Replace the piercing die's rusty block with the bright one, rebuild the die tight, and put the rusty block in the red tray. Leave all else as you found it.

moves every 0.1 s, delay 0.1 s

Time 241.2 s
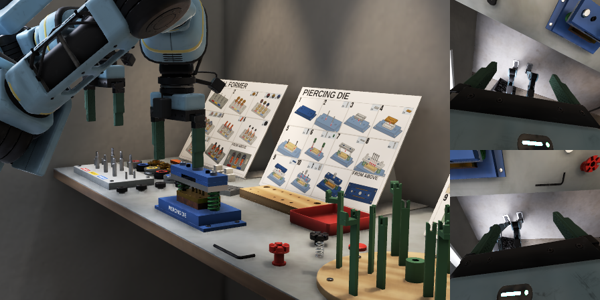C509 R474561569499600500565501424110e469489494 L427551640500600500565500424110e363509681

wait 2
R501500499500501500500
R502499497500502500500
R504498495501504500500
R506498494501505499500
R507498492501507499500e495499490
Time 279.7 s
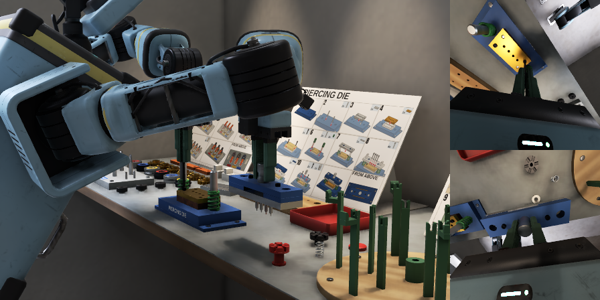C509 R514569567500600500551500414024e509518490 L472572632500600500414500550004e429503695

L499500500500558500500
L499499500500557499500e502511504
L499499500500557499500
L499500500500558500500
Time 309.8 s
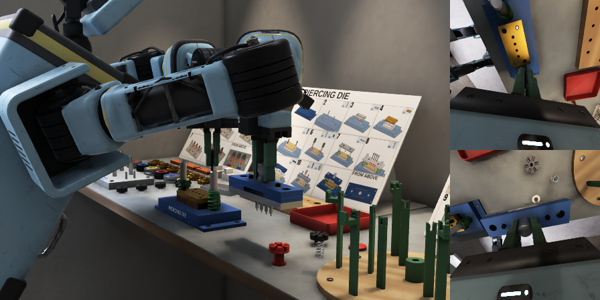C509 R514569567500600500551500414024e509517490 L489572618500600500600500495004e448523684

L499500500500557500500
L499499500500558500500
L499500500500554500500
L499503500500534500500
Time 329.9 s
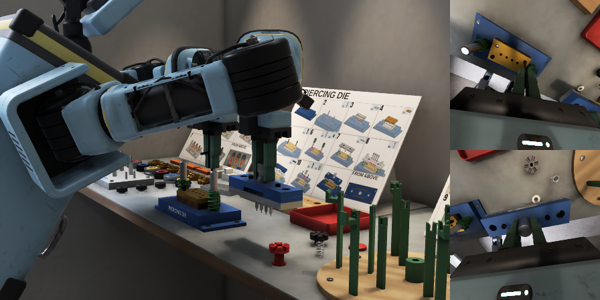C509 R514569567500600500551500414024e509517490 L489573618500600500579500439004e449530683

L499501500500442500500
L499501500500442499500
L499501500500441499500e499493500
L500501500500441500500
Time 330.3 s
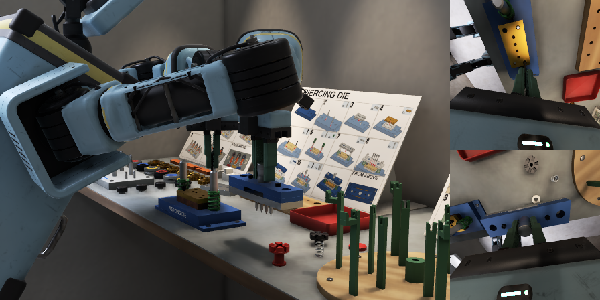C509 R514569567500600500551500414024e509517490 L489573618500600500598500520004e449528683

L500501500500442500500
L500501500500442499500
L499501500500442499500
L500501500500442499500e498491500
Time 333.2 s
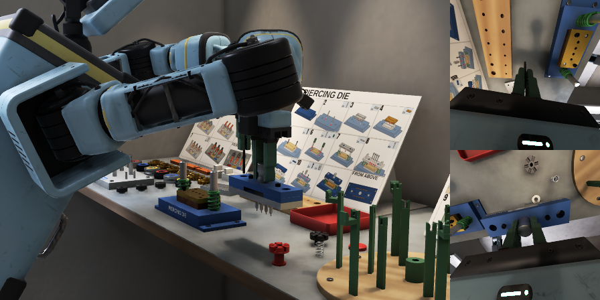C509 R514569567500600500551500414024e509517490 L508568652500600499407499462004e441517690

L519519533501490499500
L513521522500493499500
L507519513500496500500
L503513506
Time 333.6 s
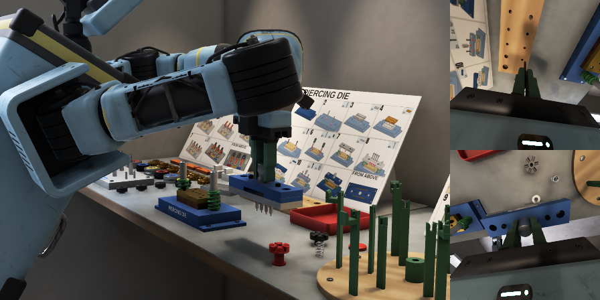C509 R514569567500600500551500414024e509517490 L516576665500600500413500450004e442522691

L500509501
hold
hold
hold
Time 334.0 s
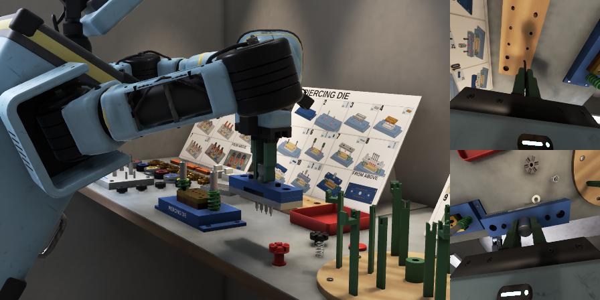C509 R514569567500600500551500414024e509517490 L516580666500600500413500450004e443525691

hold
hold
L499500500
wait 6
L500500501
L500501501
L499503500
L499504500
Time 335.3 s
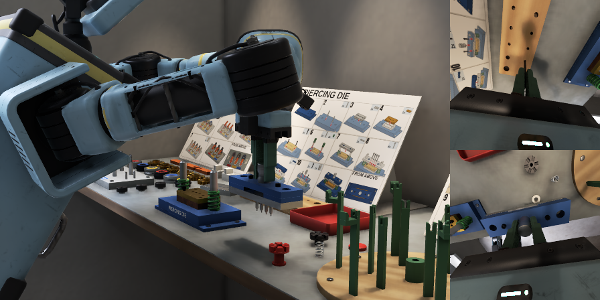C509 R514569567500600500551500414024e509517490 L517580666500600500413500450004e443525691

L499505500
L499505500
L499505500
L499504500
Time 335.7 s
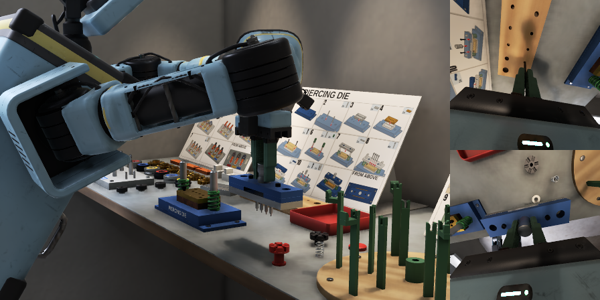C509 R514569567500600500551500414024e509517490 L516583666500600500413500450004e443526691

L499505500
L499504500
L499504500
L499504500
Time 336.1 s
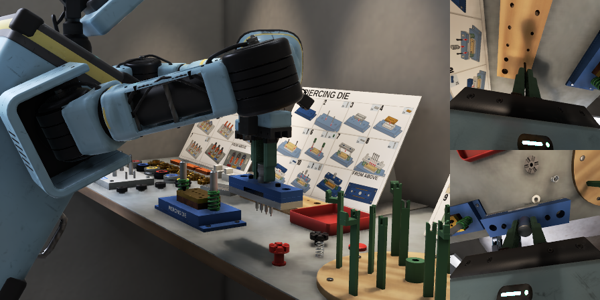C509 R514569567500600500551500414024e509517490 L516585666500600500413500450004e443527691

L499505500
L499505500
L499504500
L500503500
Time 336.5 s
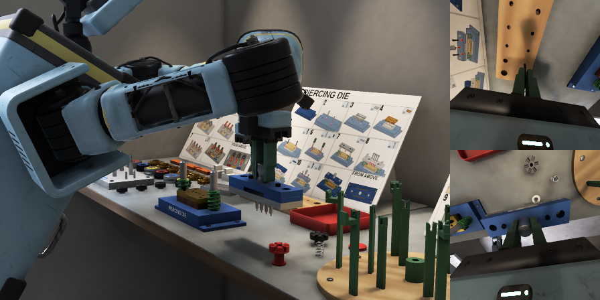C509 R514569567500600500551500414024e509517490 L516587666500600500413500450004e443528691

L499499500
hold
hold
hold
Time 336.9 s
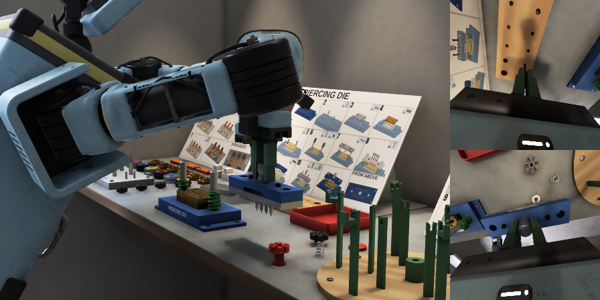C509 R514569567500600500551500414024e509517490 L516587666500600500413500450004e443528691

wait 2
L499500500500500499540
L499500500500500499540
L499499500500500500540
L499499500500500500540
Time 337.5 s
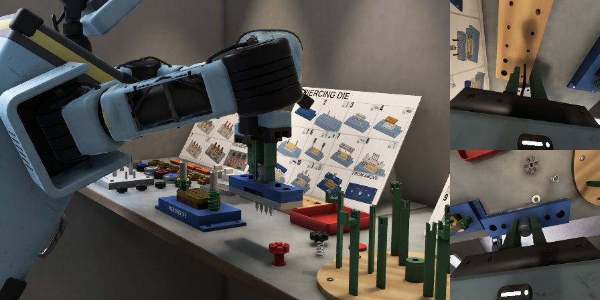C509 R514569567500600500551500414024e509517490 L516587666501600500413500450029e443528692

L499499500500500500540
L499500500500500500530
hold
hold
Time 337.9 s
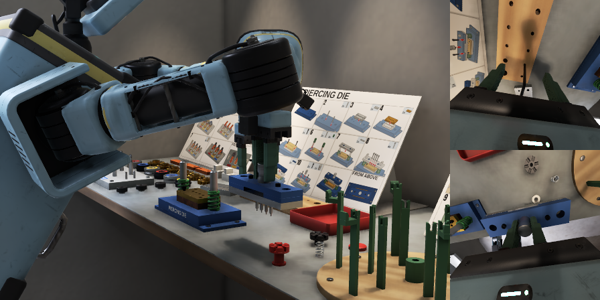C509 R514569567500600500551500414024e509517490 L516587666500600500413500450080e443528691

L500498500
L499494500
L498488499500502500500
L497481498500505500500
L495476495500512500500
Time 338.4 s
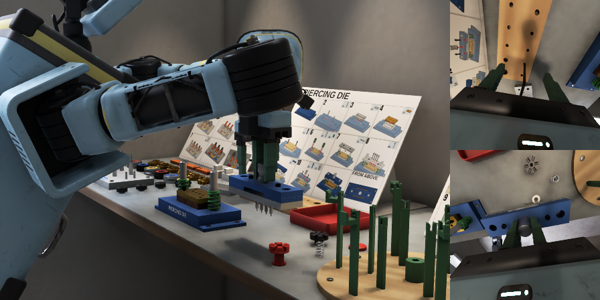C509 R514569567500600500551500414024e509517490 L516585666500600500413500451080e443527691

L491474491500521500500
L487477486500530500500
L484482483500538500500
L481489481500542500500
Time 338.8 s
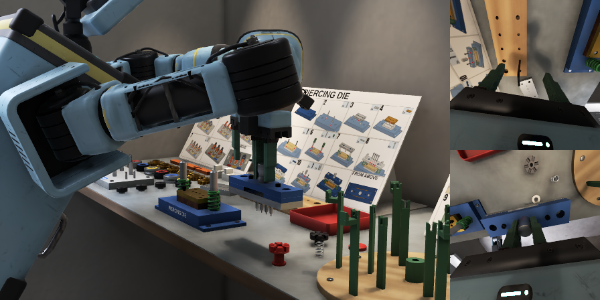C509 R514569567500600500551500414024e509517490 L513574662500600500402500478080e441522692

L481493480500544500500
L481496480500545500500
L482498480500545500500
L482499480500544500500e499499501
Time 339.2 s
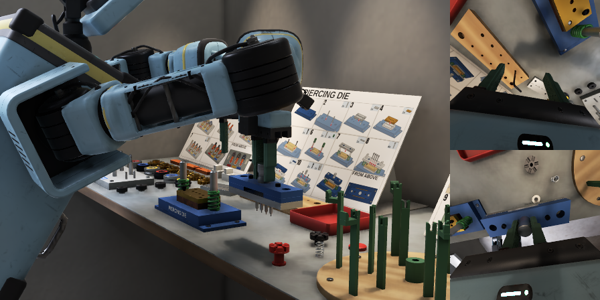C509 R514569567500600500551500414024e509517490 L505571653500600500409500542080e439522694

L481499480500544500500e498500502
L481499480500545500500e499500501
L481500480500545501500
L482500480500545501500
